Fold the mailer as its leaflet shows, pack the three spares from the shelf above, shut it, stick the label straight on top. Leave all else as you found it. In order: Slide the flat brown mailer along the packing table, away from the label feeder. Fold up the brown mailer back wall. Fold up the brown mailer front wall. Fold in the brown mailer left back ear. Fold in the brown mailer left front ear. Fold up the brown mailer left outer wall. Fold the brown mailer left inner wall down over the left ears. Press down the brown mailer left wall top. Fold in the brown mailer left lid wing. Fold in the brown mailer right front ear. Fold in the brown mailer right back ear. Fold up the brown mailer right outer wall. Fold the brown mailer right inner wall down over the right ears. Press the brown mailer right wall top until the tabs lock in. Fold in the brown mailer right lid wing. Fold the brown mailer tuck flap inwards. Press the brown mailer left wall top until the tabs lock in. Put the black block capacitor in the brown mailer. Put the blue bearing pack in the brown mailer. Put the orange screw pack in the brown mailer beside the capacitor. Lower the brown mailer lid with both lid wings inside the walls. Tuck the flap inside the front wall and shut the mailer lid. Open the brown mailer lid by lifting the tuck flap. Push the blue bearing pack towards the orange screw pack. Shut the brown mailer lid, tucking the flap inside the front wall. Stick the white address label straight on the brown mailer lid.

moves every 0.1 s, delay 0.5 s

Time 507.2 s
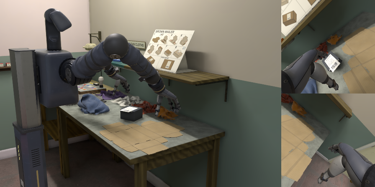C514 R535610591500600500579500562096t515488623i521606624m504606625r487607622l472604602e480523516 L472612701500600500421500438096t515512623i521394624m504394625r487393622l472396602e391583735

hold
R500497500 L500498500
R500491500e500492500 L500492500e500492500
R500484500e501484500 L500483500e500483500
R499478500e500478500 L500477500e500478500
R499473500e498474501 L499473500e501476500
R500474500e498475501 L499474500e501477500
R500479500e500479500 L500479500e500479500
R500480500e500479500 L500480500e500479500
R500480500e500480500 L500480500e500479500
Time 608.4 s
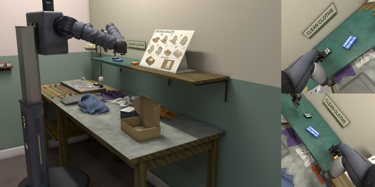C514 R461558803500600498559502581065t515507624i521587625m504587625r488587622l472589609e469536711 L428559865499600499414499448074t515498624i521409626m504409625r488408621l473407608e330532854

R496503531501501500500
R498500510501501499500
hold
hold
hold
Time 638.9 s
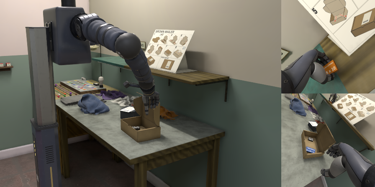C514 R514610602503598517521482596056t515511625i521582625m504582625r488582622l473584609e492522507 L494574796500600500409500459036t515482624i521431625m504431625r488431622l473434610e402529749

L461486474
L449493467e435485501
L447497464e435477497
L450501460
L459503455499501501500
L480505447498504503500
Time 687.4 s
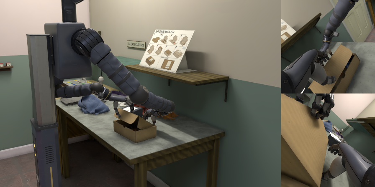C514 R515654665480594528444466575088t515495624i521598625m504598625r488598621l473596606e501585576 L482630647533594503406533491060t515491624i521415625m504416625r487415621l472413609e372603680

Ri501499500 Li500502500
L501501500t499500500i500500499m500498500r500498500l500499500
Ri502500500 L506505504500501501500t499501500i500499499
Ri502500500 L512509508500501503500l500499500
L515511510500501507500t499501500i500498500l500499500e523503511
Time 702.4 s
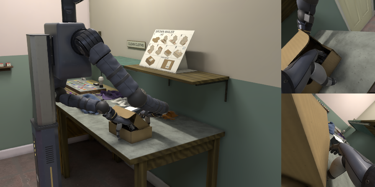C514 R507654662480594527443466575087t515496624i521598625m504597625r488598622l473597606e500586570 L484659629514599503403514478073t515497624i521409626m504409625r487409622l473411609e382605659

L501503510500494501500m499500501e505501507
L500503510500494501500
L500503509500495501500
L499500505501498498500
L496496502502501495500m499500501
L488492496503505489500m499500501
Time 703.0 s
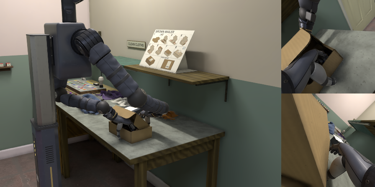C514 R507654662480594527443466575087t515496624i521598625m504597625r488598622l473597606e500586570 L485659632514599504405515474073t515497624i521409626m505409625r487409622l473411609e384605662

L479491490504507484500m499500500
L475491488505505481500m500500499
L476489489506503479500e474495510
L479488490506502477500
L480487491505502477500
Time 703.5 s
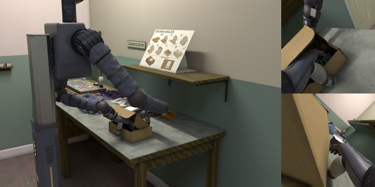C514 R507654662479594527443466575087t515496624i521598625m504597625r488598622l473597606e500586570 L485658635520598507407521471073t515497624i521409626m504409626r487409622l473411609e379605663

L473483487
L467478485500502500500
L468470487499502507500e462485491
L474463492498502510500
L484456499498502510500
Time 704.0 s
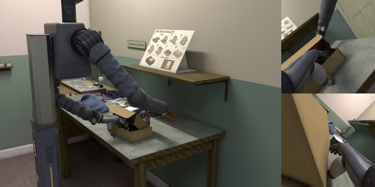C514 R507654662480594527443466575087t515496624i521598625m504597625r488598622l473597606e500586570 L474652629555583513419556482073t515497624i521409626m504409625r487409622l473411609e367603669

L492455504498503509500
L497471505499502506500
L499489502
hold
hold
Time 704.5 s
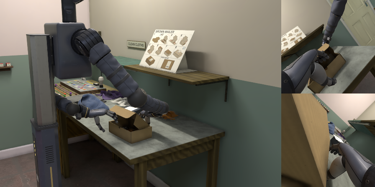C514 R507654662480594527443466575087t515496624i521598625m504597625r488598622l473597606e500586570 L458636624552585510416553484073t515497624i521409626m504409625r487409622l473411609e350595666

hold
hold
L501500500
L501500501
hold
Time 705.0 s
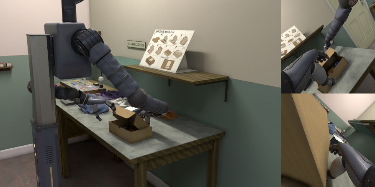C514 R507654662480594527443466575087t515496624i521598625m504597625r488598622l473597606e500586570 L457626625546589508413546485073t515497624i521409626m504409625r487409622l473411609e347593664

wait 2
L513489513499501507500t500494500i500504500m500505500r500505500l499502500e510506500
L525479526498502513500e524514502
L530479532498504511500i500504500m500505500r500505500
L530487532499504506500t500499500i500499500m501500500r500503500
L528496530499503504500t500492500i500503500m500502500
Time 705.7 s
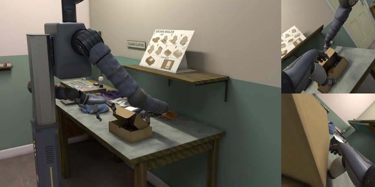C514 R507654662480594527443466575087t515496624i521598625m504597625r488598622l473597606e500586570 L457626625546589508413547485073t515497624i521409626m504409625r487409622l473411609e347594665

L524503526499502503500t500499500
L516512518500501503500t500493500m500502500
L509519509500501503500t500503500
L504519503500500501500
L501517501500500498500t500504500
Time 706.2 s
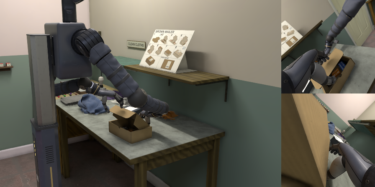C514 R507654662480594527443466575087t515496624i521598625m504597625r488598622l473597606e500586570 L470618639532595504406533489064t515492624i521412626m504414625r487415622l473416611e363601670

L502515502500500498500t499503500
L505514504500500500500t499504500i500498500m500498500r500498500l500497499e504501506
L509513506500500503500e512503507
L512512508500500505500t498502500
L511512507499500504500l500497499
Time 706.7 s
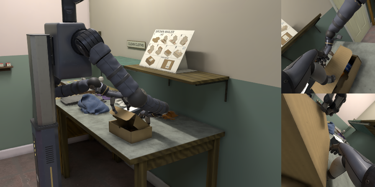C514 R507654662480594527443466575087t515496624i521598625m504597625r488598622l473597606e500586570 L477626645528596503405529490059t516490624i521416626m504415625r487415622l473416611e367602675

L507513505t498499500i500498500m500498500r500498500l499494498
L502513502501500498500t498498500
L498513500501500494500t497497501
L495513498501500492500t497495501l499494498
Ri502500500 L494512497501500493500t497497501i500498500m500498501r500498500l499493498
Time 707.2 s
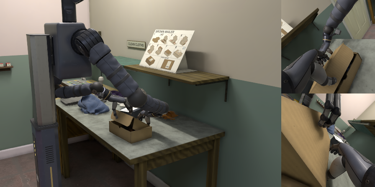C514 R507654662480594527443466575087t515496624i520598625m504597625r488598622l473597606e500586570 L480633648525597503404525490068t516497624i521414626m504414625r487413622l474417611e372604677

L497509497500500504500t497497500m500498500
L501506497498500515500r500498500
L503504498498501512500t498498500i500499500
Ri502501500 L501502498500501505500t500495500i500502500m500502500r500505500l500505501
L499502499t500490500i500505500m500503500r500506500
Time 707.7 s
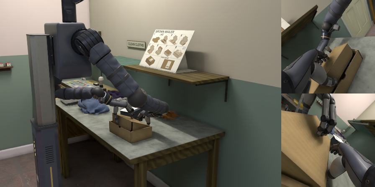C514 R508654662480594527443466575087t515496624i520598625m504597625r488598622l473597606e500586570 L480641648532595504406532490071t515497625i521412626m504412625r487411622l473413610e367602675

Lt500489500
L498501499t500489500i500506500m500504500r500502500
L491496497t499493501i501503501m500501500r500498500l500498499
L483493495500500500500t499500501i501498501m500497501r500492500l500493498
L481498492t499507500i501494500m500493500r500489500e483496499
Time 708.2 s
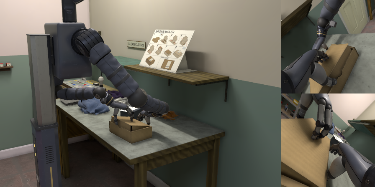C514 R508654662479594527443466575087t515496624i521598625m504597625r488598622l473597606e500586570 L480642647519598502402519490074t515499624i520409625m504410625r487412622l473411609e372604675

L485506492500500499500t500509499i500493499r500491500e487496499
Ri499500500 L491513495t500506499l500497499
L496517497i500499500l500497499
R504497501 L499514498
R507492498500501500500t500505500i499495500m500496500r500496500l500496502 L500510499l500498499
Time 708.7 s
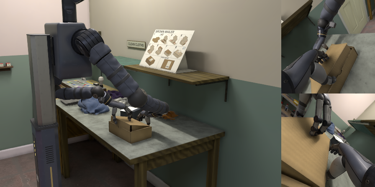C514 R507654662479594527443466575087t515496624i522598625m504597625r488598622l473597606e500586570 L475640646520598503403520490070t515494625i521409626m504409626r487411622l472409608e367603675

R513482488497506499500t500513500i500487500m500488500r500488500l500489503 L500508500i500501500
R518473477495512497500t500513500r500488500l500489503 L500507500
R520468471494515497500t500512500i500488500m500488500r500488500l500490501
R520467471494515497500t500512500i500488500m500488500r500488500l500487500 L499501500500498500500t500495500i500505500m500506501r500503500l500505502
R519467472494515497500t500511500i500488500m500488500r500488500 L499483500503492495500t500487500i500513500m501514501r500511500l500513502
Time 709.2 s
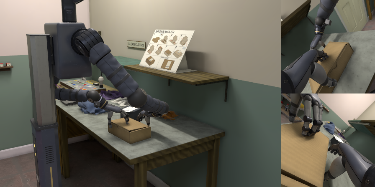C514 R508653662480594527443466575087t515496624i521598625m504597625r488598622l473597606e500585569 L472647644521598503403521490084t515502624i521403625m503404625r487404622l472404606e365602674

R515468471493514497500t500503500i500498500m500499500r500495500l500497500 L498464504507486490500i500513500m500513501r500511500e484494469
R500471468491510496500t501515498i500493499m500497499r500495500l500498500e506469464 L496463515509482487500t500488500i500513500m500512500r500511500l500512500e486494483
R486475466490506496500t500502500i500497500m500497500e504470467 L495476527509481485500t500489500i500513500m500512500r500512500l499510500e489495497
R476480468489502497500t500502500 L495489539510482485500t500489500i500512500m500512500r500512500l499511500e489495502
R473484472489500498500t501509498i500494499m500495499 L495498547510482485500t500490500i500512500m500512500r500512500l500505500e493497504
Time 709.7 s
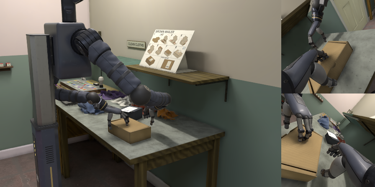C514 R518638649490597521461477589051t515514624i521579625m504580626r488580622l473579609e505575547 L472647644523597504403523487079t515500624i521407625m504406625r487405622l473408608e362601670

R482490483493500499500t500499500i500500501m500499500 L496502550509482485500t500491500i500505500m500505500r500506500l500505500e498500507
R493497493497500500500i500501500 L496503550509482485500t500497500i500504500m500505500r500506500e503502509
L496503551509481486500t500497500l500502500e508504509
L497504552509481486500t500498499i500502499
R501500501500500500500 L497504552510481485500t501487497i500507499m500504499
